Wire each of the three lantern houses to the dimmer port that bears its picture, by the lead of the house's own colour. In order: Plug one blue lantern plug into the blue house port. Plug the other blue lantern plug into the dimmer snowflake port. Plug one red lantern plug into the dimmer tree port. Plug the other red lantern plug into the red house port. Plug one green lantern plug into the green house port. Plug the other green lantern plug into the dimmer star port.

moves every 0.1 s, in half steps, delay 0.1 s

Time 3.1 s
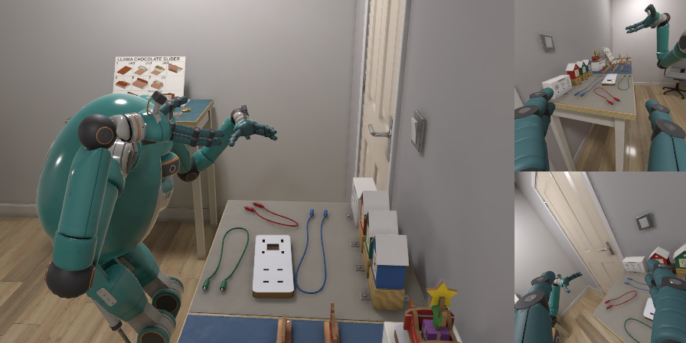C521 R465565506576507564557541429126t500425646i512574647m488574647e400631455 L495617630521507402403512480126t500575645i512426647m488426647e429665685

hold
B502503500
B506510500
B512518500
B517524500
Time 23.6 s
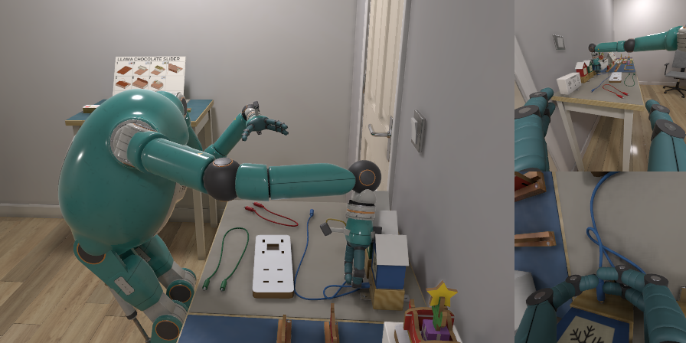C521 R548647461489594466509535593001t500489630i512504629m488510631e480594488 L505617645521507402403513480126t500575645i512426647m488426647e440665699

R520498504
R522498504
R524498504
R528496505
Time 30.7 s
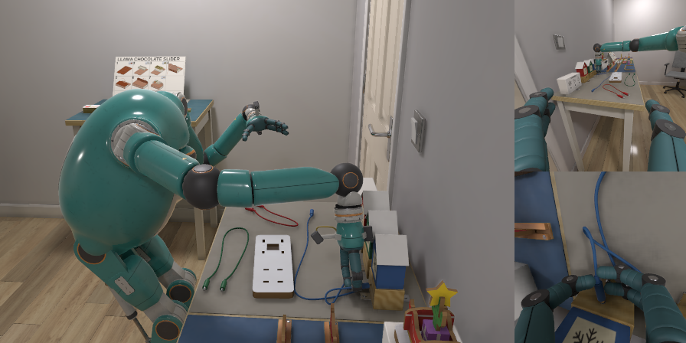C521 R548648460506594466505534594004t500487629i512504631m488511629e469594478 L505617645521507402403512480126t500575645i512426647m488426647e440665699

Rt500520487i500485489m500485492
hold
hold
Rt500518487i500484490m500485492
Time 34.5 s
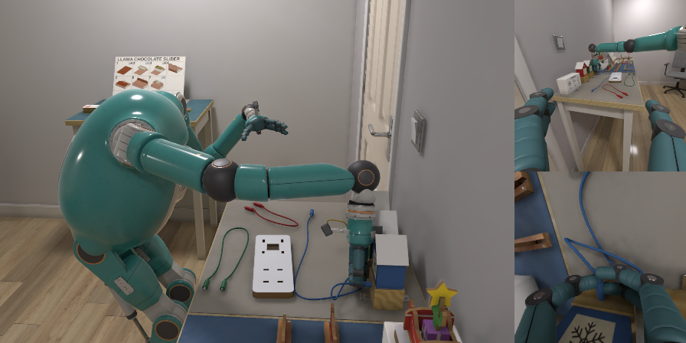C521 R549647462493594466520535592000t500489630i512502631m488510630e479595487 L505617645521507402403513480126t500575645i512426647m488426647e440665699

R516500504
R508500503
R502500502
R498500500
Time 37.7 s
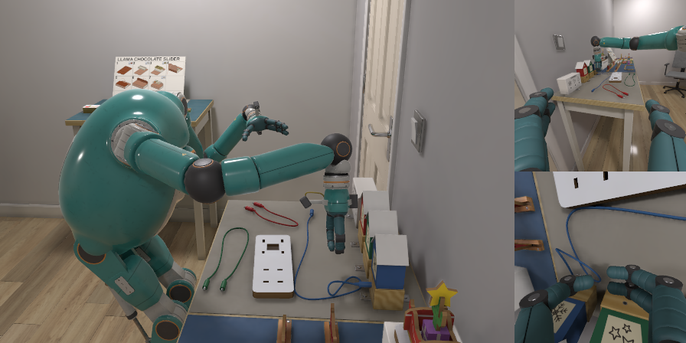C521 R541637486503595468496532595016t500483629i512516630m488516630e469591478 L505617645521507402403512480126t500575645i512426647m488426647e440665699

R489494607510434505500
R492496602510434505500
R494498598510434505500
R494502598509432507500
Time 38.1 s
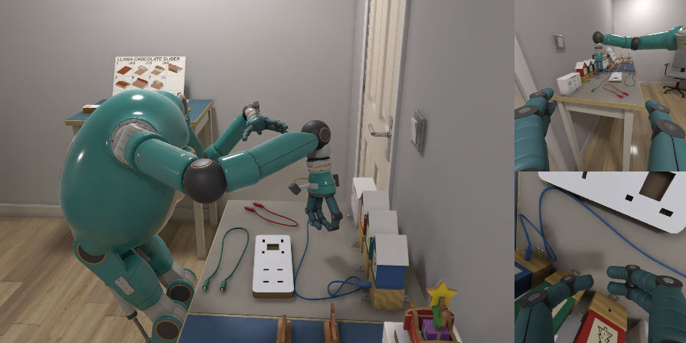C521 R538636509513597479451525583016t500483629i512516630m488516630e471592479 L505617645521507402403512480126t500575645i512426647m488426647e440665699

R496506600507432509500
R496510602507434509500
R496514606505436509500
R495518608503440508500
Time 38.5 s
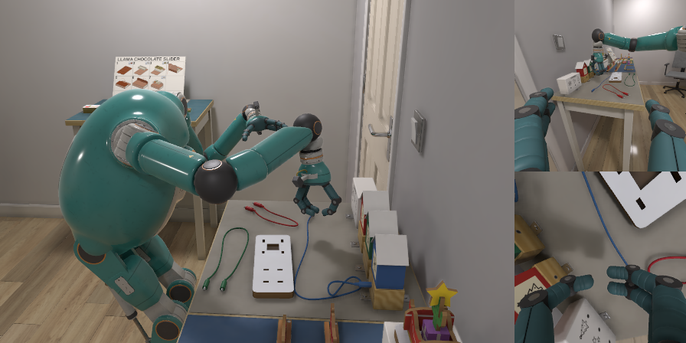C521 R537637531515599491415517550016t500483629i512516630m488516630e478595486 L505617645521507402403512480126t500575645i512426647m488426647e440665699

R496528602503450506500
R495534590504462504500
R496536566502478502500
R498530542
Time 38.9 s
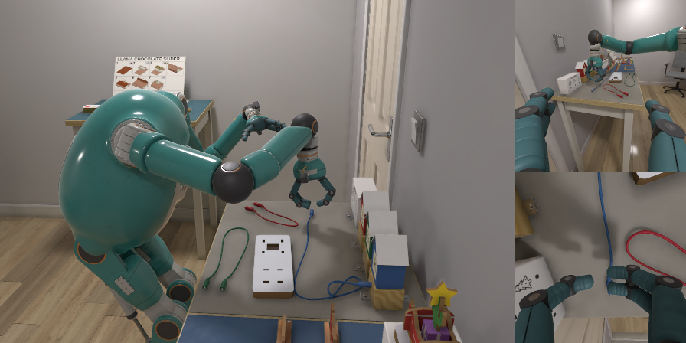C521 R536644552512599497403512519016t500483629i512516630m488516630e485600495 L505617645521507402403512480126t500575645i512426647m488426647e440665699

R498518520
hold
hold
hold
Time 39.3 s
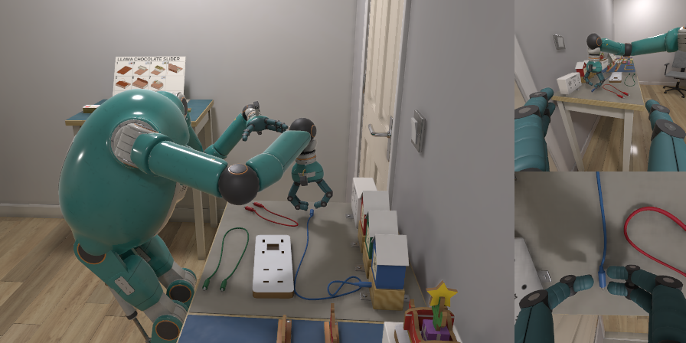C521 R536647556512599498402513518016t500483629i512516630m488516630e486601497 L505617645521507402403512480126t500575645i512426647m488426647e440665699

R500514500500496502500
R502530500500494502500
R502532498500496500500
R502526498
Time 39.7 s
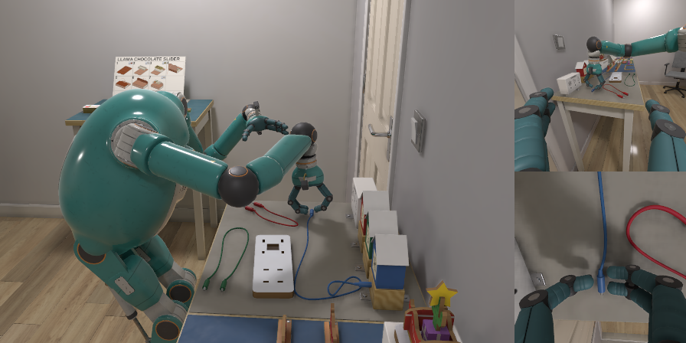C521 R536651556512599498402512515016t500483629i512516630m488516630e486604497 L506617645521507402403512480126t500575645i512426647m488426647e440665699

hold
hold
R500500500
Rt500504500i500495500m500495500
hold
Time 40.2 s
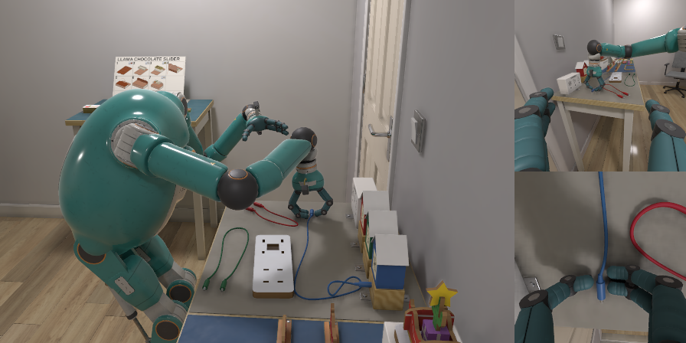C521 R536653556512599498402512515016t500483629i512516630m488516630e486604496 L505617645521507402403512480126t500575645i512426647m488426647e440665699

Rt500504500
Rt500504500i500495500m500495500
Ri500495500m500495500
Rt500498500i500495500m500501500
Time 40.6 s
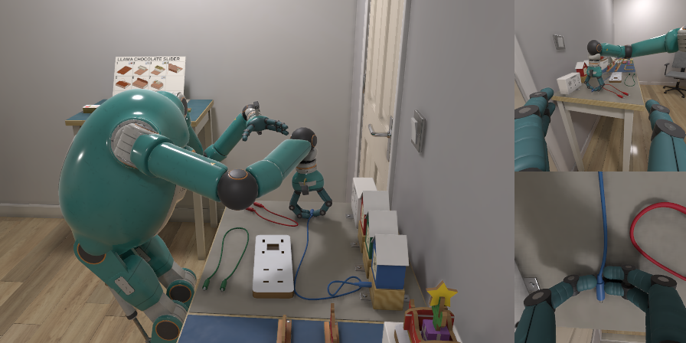C521 R536653556512599498402512515006t500488630i512511631m488511631e486604496 L505617645521507402403512480126t500575645i512426647m488426647e440665699

Ri500495500m500501500
Ri500494500
Ri500494500
Ri500494499
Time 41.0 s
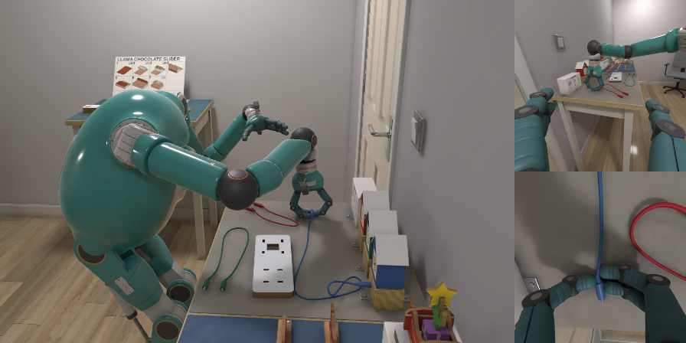C521 R536653556512599498402512515006t500485630i512506631m488512631e486604496 L505617645521507402403512480126t500575645i512426647m488426647e440665699

Rt500505498i500497497m500497498
hold
hold
Rt500504498m500497499
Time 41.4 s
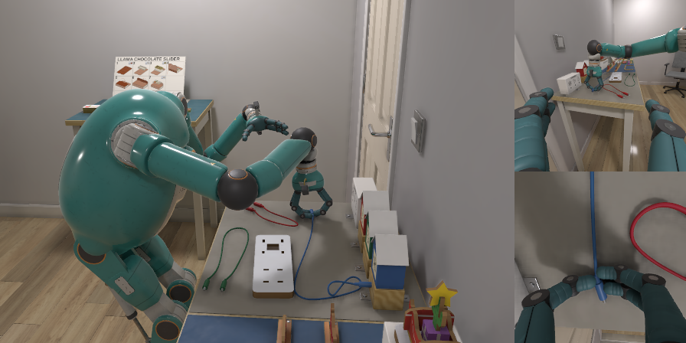C521 R536653556512599498402512515004t500487629i512504631m488511630e486604496 L505617645521507402403512480126t500575645i512426647m488426647e440665699

Rt500504498i500497498
R500502500t500505498i500496498m500496499
hold
Rt500506497i500495497m500495498
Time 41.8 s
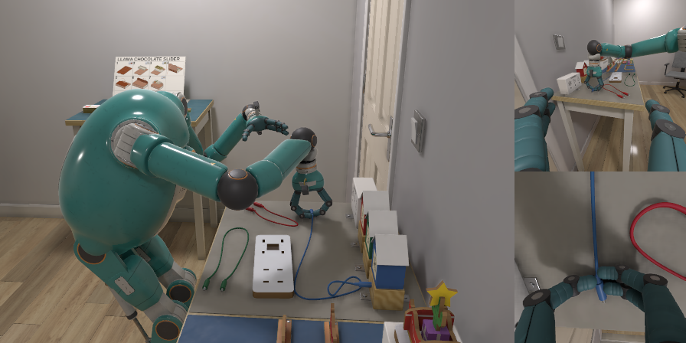C521 R536653556512599498402512515003t500487629i512504631m488511630e486605496 L505617645521507402403512480126t500575645i512426647m488426647e440665699

Ri500494497
Rt500507497m500494498
Rt500507496
R502494502500502502500t500508496i500493496m500494497
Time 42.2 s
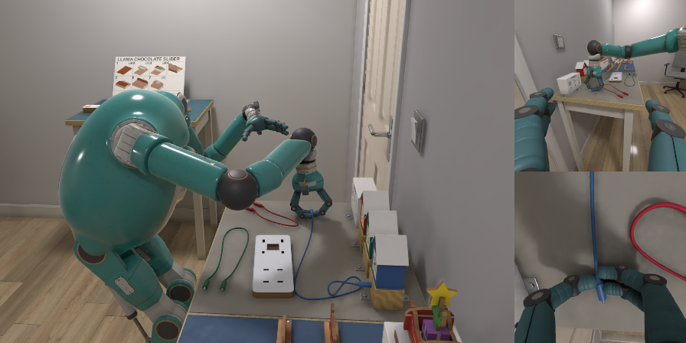C521 R536653556512599498402512515002t500488629i512504631m488510630e486605496 L505617645521507402403512480126t500575645i512426647m488426647e440665699

R502480502502508504500t500509495m500493497e507484507
R504468504503524508500i500492495
R507466507505542515500t500510494m500492496
R513472513506552521500
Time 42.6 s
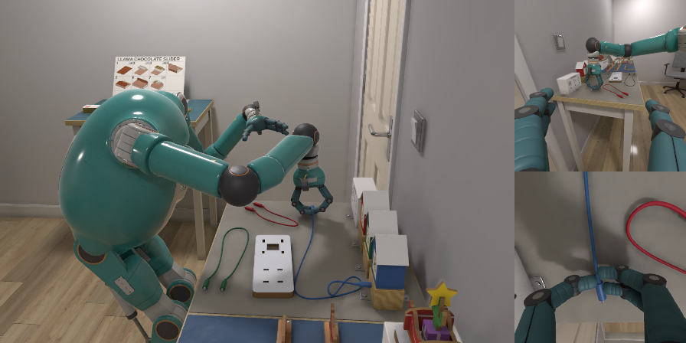C521 R536649557507600498404507527002t500488629i512504631m488510630e488601499 L505617645521507402403513480126t500575645i512426647m488426647e440665699

R516480520508558523500e523476534
R518488522510560521500i500491495e517480528
R518494522514562519500t500511494m500491496e512496521
R518500520516562518500t500512492i500489493m500490495
